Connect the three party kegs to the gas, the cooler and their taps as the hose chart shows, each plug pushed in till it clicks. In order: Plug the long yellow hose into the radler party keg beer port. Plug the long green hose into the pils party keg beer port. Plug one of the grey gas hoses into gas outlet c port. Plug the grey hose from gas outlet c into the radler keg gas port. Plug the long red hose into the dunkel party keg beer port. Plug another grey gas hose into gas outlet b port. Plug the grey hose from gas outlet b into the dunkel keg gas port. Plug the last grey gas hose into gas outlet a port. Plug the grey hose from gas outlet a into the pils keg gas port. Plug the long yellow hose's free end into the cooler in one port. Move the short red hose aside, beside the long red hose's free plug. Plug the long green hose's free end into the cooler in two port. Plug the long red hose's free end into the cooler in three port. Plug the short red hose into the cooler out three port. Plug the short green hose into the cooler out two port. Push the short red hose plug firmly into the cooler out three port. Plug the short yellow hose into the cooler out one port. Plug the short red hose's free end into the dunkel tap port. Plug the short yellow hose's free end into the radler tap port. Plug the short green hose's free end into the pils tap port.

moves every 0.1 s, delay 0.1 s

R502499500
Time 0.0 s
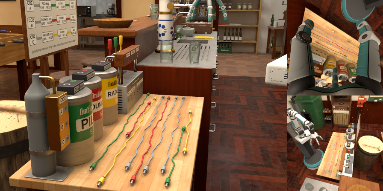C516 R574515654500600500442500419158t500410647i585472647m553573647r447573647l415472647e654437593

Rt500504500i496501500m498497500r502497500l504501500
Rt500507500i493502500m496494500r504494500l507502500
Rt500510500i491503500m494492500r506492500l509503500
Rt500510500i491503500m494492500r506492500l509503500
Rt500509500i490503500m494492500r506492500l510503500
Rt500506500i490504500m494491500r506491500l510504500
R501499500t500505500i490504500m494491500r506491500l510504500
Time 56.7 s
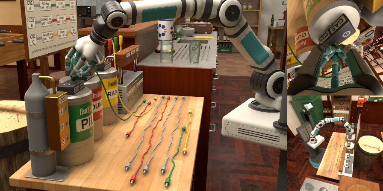C516 R440556539442578523427438528009t500488646i512496646m509510647r492510647l489497647e573506559

R500507502499500498500m479474475
R500509502
R500511501
R501511501501500501500
R502512501502500502500
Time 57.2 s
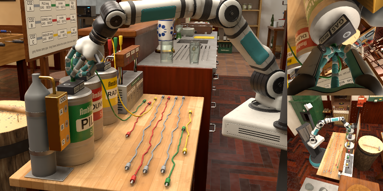C516 R440557539443579522426439529009t500489645i512497646m509510647r492510647l490497647e572506559

R502512500502500503500
R502511500501501503500
R501507501500500500500
R500503501500500497500
R500499502499500496500
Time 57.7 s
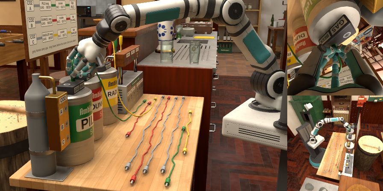C516 R441557539439576524430434528009t500490645i512497646m510511647r493511647l490498647e575504559

R500496502499500497500
R500495501
hold
R501496501
hold
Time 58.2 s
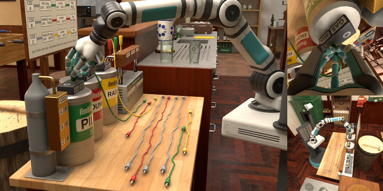C516 R440557539443579523427438528009t500489645i512496646m510510647r492510647l490497647e573506559

hold
R501497501t500513491i479507484m484481482r515480482l523507482
R502498501t500498498i497501495m495497494r503497494l503501494
Rt500486501i511496500m505510499r493510499l487496499
Rt500484502i514496501m506512500r492513500l484495500
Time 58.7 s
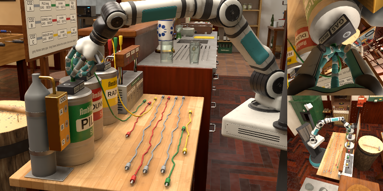C516 R440557539442578523427438529010t500488645i513496646m510510646r492510646l489497646e573506559

R502496500t500485502i515495502m507513501r491514501l483494501
Rt500494501i507498502m504507502r493511502l492497502
Rt500499500m501502501r495508501l498499501
Rt500501500i499500500
Rr498504501
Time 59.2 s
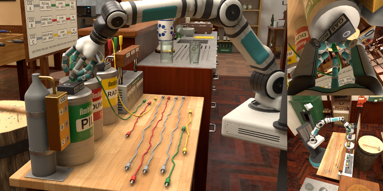C516 R440556539442578523427438528041t500472647i527491647m516523647r483523646l473491647e573506559

Rt500501500m500499500
R502498501t500498500i502500500m501501500r498504501l498499500
R505494500t500495500i505499500m503504500r496506501l495498500
R508489498r496506501
R514482495l497499500
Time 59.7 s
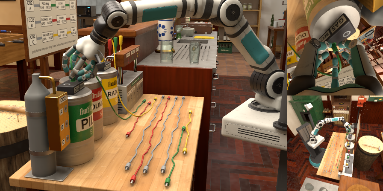C516 R441556539442578523427438528044t500471647i528491647m517523647r481526647l472491647e574505559

R518476494
R522471492r500502500
R524469491r501500500
R528473490498504499500r502497500
R532480488495508497500r502496500
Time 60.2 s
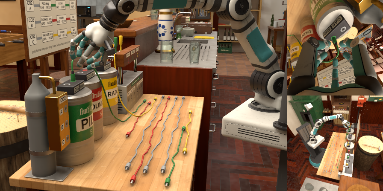C516 R450543536442578523427437528052t500468647i531490647m519526647r478531647l469490647e581500560

R533491487492512496500
R532499487491515496500r501498499
R528508488491516495500
R524513489490516495500
R520518490490516495500
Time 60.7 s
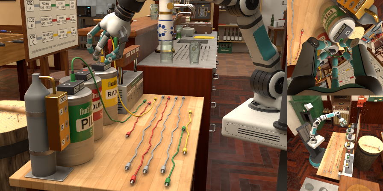C516 R466540529452584524433447552049t500468647i531490647m519526647r481526647l469490647e588496559

R518520492491515495500
R517523492491515494500
R516523492490516494500
R515523492490516495500
R515523492491516495500
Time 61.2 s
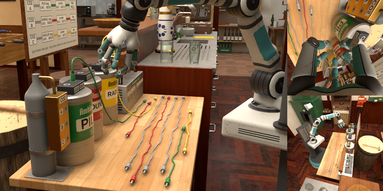C516 R476552523467592520449465578049t500468647i531490647m519526647r481526646l469490647e588497558

R514523492491516495500
R514524492491515495500
R513524493491515495500
R512525493491516494500
R510526493491516494500
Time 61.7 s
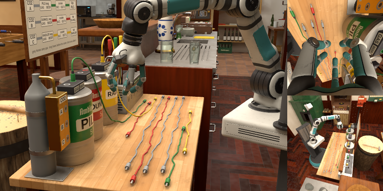C516 R484565518481597512472483595049t500468647i531490647m519526647r481526646l469490647e587497558

R508527494491516495500
R506528495491516495500
R504530496491515495500
R502529496491514495500
R501528497492513495500
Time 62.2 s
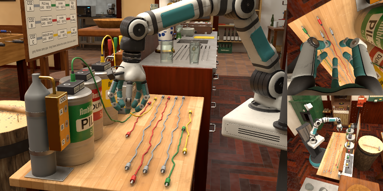C516 R487581515492600499501501600049t500468647i531490647m519526647r481526646l469490647e583499558

R500524498493511497500
R500521499495509498500
R500514500497505498500
R501508500
R501503500
